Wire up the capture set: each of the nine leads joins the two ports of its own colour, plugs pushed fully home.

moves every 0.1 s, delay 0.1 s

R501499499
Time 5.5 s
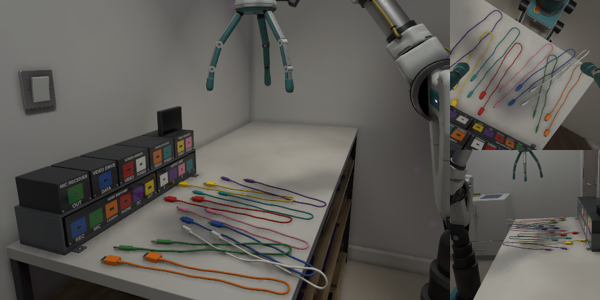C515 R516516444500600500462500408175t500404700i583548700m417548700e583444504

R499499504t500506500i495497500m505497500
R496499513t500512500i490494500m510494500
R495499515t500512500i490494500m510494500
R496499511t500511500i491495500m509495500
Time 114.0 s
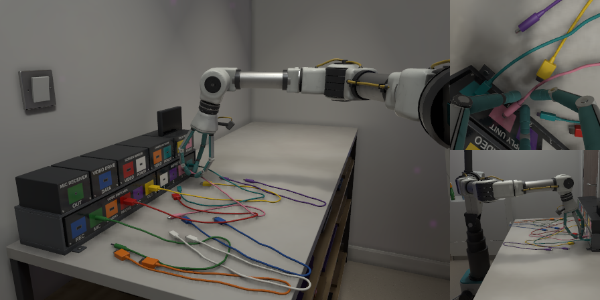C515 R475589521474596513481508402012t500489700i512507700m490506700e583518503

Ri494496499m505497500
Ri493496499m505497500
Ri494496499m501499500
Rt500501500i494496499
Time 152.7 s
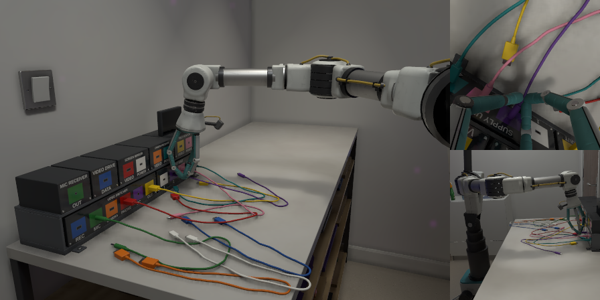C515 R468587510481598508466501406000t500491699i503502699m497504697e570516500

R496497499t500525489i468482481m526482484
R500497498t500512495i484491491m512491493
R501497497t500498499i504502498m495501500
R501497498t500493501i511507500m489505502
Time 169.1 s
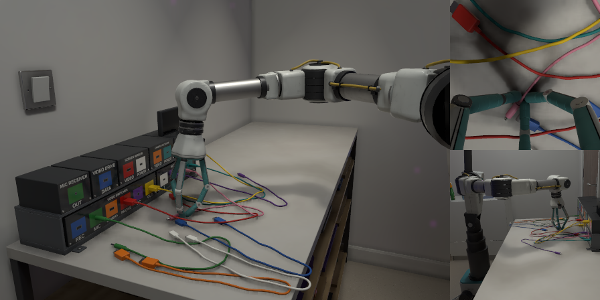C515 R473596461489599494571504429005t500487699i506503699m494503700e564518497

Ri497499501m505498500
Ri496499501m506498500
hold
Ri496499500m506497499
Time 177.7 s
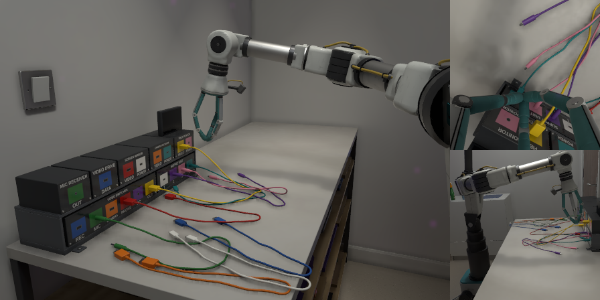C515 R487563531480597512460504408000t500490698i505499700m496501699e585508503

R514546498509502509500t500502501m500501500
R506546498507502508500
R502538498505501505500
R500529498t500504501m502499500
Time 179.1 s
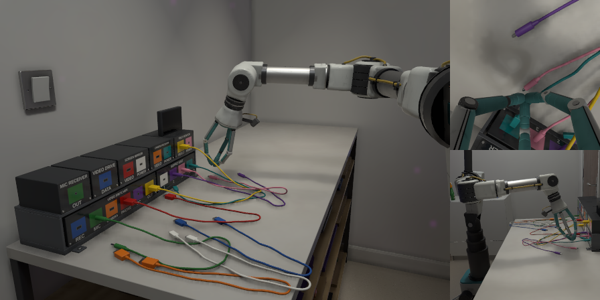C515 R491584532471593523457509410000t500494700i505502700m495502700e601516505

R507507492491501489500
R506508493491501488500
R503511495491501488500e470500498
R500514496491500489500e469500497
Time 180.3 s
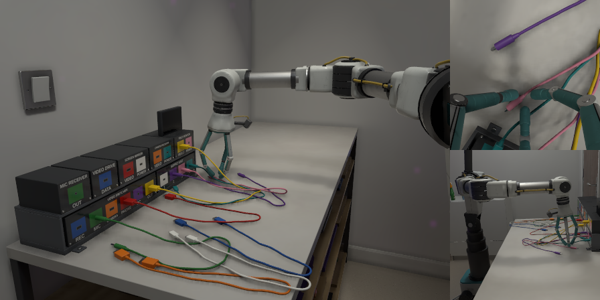C515 R493592528491599508458503409023t500481699i516509700m485509699e588516504

hold
R501498499
hold
Rm499500500
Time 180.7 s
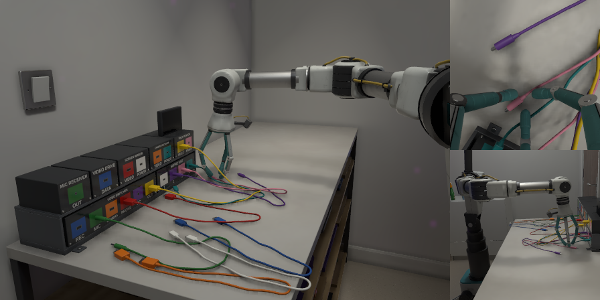C515 R493592528491599508458503409026t500481699i516509700m482511699e588516504

hold
R500500499m499499500
R500506499m500499501
R500511498
R501515498m500499501
R501514498m501500500
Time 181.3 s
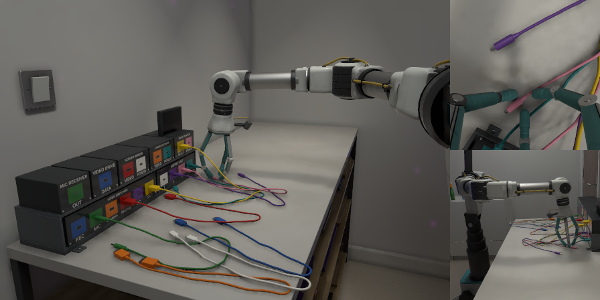C515 R493595528491599508458503409026t500481699i516509699m482509700e588517504

Rt500501500i500501501m503499500
R501509500t500505500i498500502m506498499
R500509501i499501502m506498499
Rt500505500i503504502m506498499
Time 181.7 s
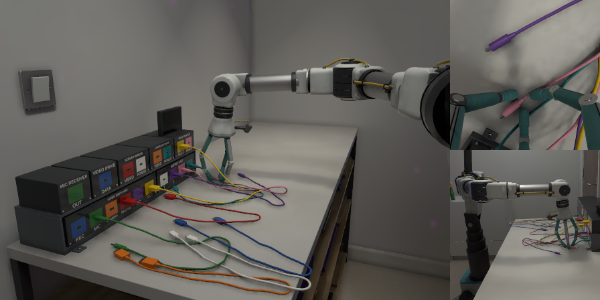C515 R494596527491599507458503409019t500484699i514506697m485507700e588518504

Rt500505500m505498500
Rt500505500i504504503
Rt500505500i505505503m504499500
Rt500505500m505498500
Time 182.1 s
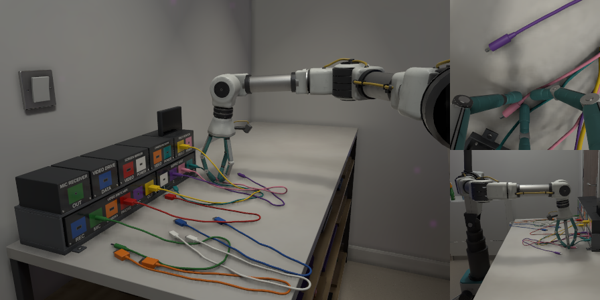C515 R493596527491599507458503409013t500489699i514507696m490505699e587518504

Rt500500501
Rt500501500m501499500
Rt500508497i495498501m510494496
Rt500516494i486493497m518489491
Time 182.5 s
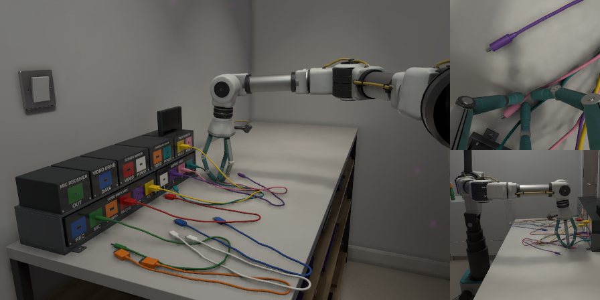C515 R493596527491599507458503409010t500491700i515508696m493505700e587518504

Rt500518492i482491495m522487489
Rt500511496i489495498m512491494
Rt500506498i493498500m506492497
Rt500507497i491497499m507491496
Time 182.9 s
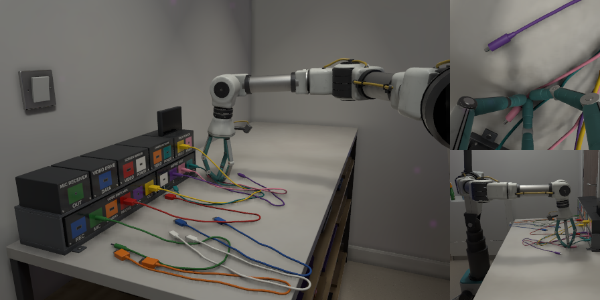C515 R493596527491599507458503409003t500496698i514506695m500505697e587518504

Rt500509497i490496499m508491496
Rt500510496i488495498m509490495
Rt500509497i490496499m508491496
Rt500499502i506506504m496497502
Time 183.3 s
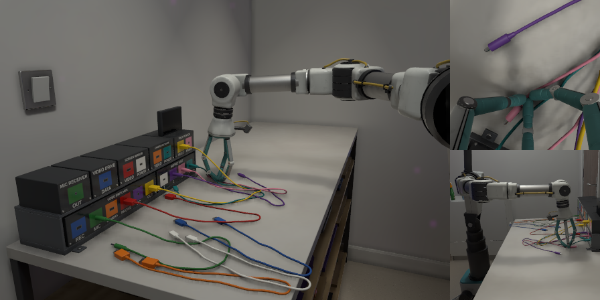C515 R493596527491599507458503409003t500496698i514506695m502505697e587518504

Rt500500502m497496503
Rt500501501m498496502
Rt500497501m500495501
Rt500504498i500502502m502493498
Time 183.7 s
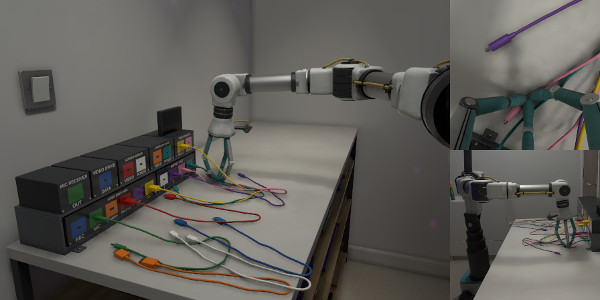C515 R493596527491599507458503409004t500495699i514506696m501505699e587518504

Rt500507498i496499501m505492497
hold
R501508501t500507498i496500501
hold
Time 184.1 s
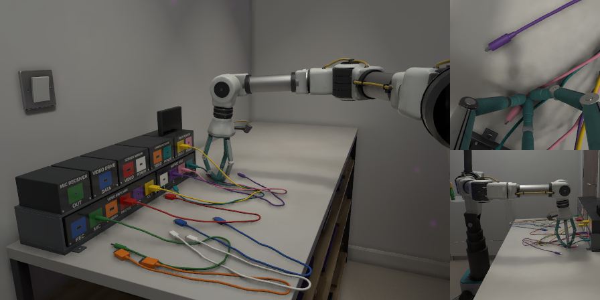C515 R493596527491599507458503409004t500496699i514506696m502504699e587518504

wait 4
Rt500505498i498501501m503492497
Rt500506498i496500501m505491497
hold
hold
R501499501
R501490501
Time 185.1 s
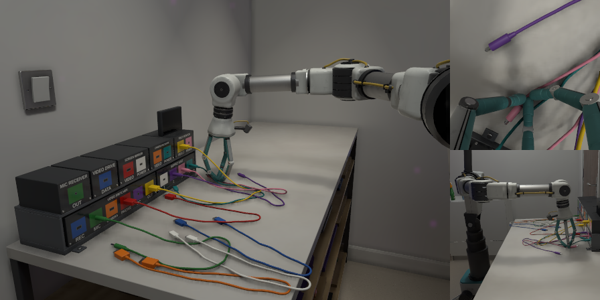C515 R493596527491599507458503409004t500496699i514506696m502505699e587518504

R501481501
R501471499501500501500t500507498m505491497
R501459498501498502500t500508497i495498499m506491496
R502450497501495503500t500510496i494497498m507490495
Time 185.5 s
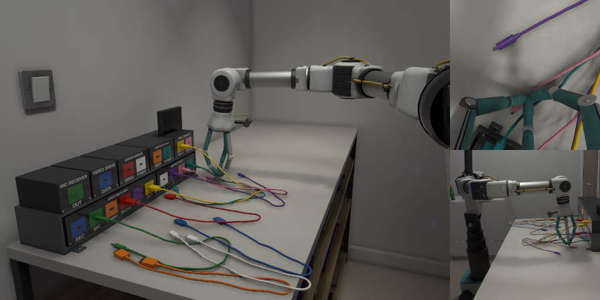C515 R493590528491599508458503409003t500496699i513507698m503504698e588517504

R501452498501494503500t500504500i499500502m498495501
R502468498
Rt500501500m495497501
R500496499500499500500t500502499i496498500
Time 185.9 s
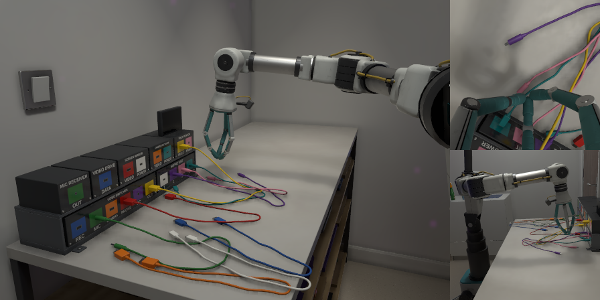C515 R493576528487599508463503407003t500495701i513507700m501504700e591512504

Ri495498500
Ri495498500
Ri495497500
R502507500i494497499
R504518501500499499500i494497499
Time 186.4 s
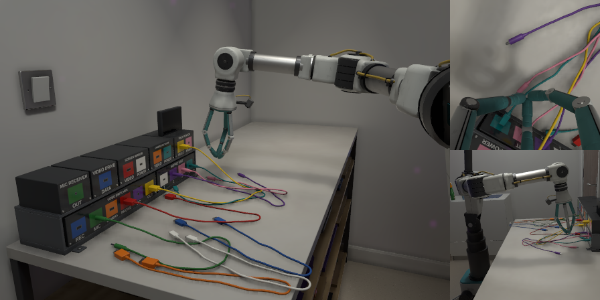C515 R493576528487599508463502407001t500495700i510505701m499504700e590513504

R505528502500499498500i493497499
R503533501t500507498i492496497m505494498
R502533499500499498500m505494497
R501530498500498499500
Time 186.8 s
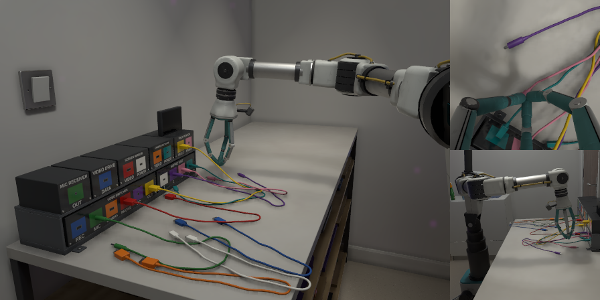C515 R495585529489599507464503407000t500495700i508504701m498504700e591516504

R499523497m504495497
R497514495
R496506492500500500500t500503498i495498497m502497498
R495501490t500495499i502502499m494501500
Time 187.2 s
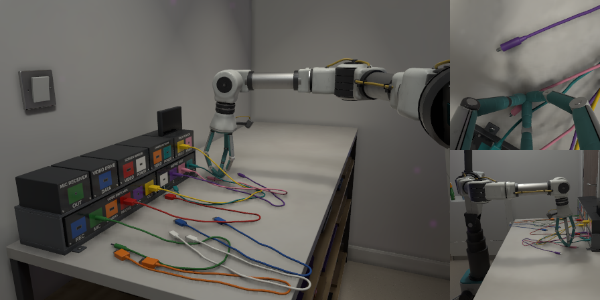C515 R494593528489599507466503406000t500495700i508503700m498504699e589518504

R496499491t500487499i507505499m487505500
Rt500487500i508506500m486505501
hold
Rm494502500
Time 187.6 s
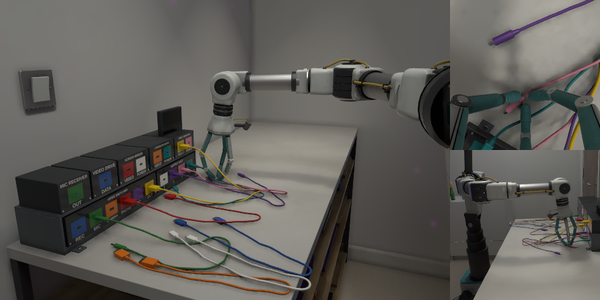C515 R493594526490599507466503406017t500484699i513508699m488508699e589518504

R500500499m496502500
R500504499m496501500
R501508499
R501511499
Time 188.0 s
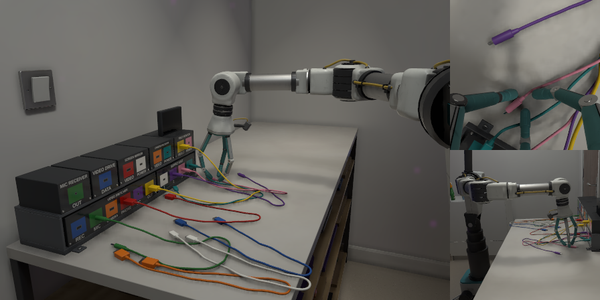C515 R493594526490599507466503406025t500481700i516510700m483510699e588518504

R501510498
Rm500501500
R500507500t500504500i500500502m503500500
Rt500505500i499500502m505499500
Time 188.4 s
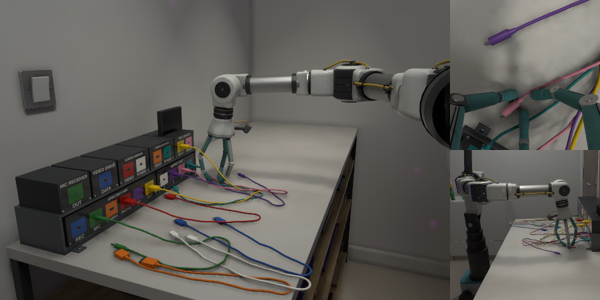C515 R493596525489599507465503406025t500481700i514508697m481509699e588519504

Rt500505500
Rt500505500i499500502m504499500
R500507499t500505500i499499502m504499500
Rt500505500m504498500
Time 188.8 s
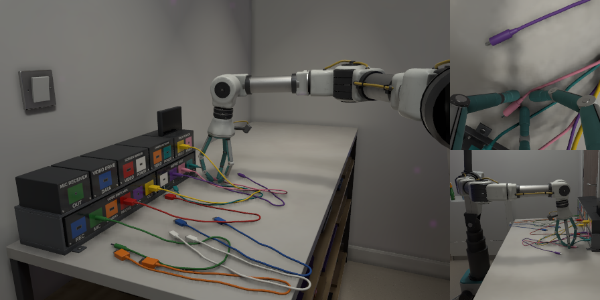C515 R493596526489599507465503406015t500486700i511507698m487507699e588519504

Rt500505500i499499502m504498501
Rt500505500i499499501m504498500
Rt500505500i499499501m504498500
Rt500501500i498498501m505497500
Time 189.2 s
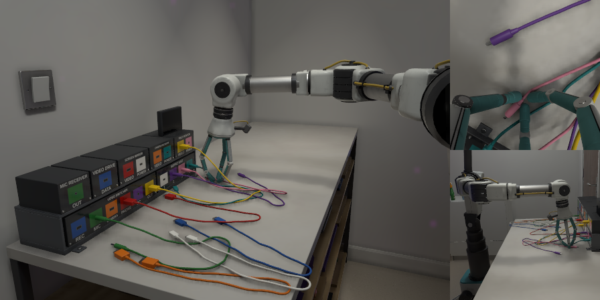C515 R493596526489599508465503406008t500488700i508505698m491505700e588519504

Rm504498500
Rm500500499
Rt500501500i498498501m500501500
Rt500501500i497499501m499501500
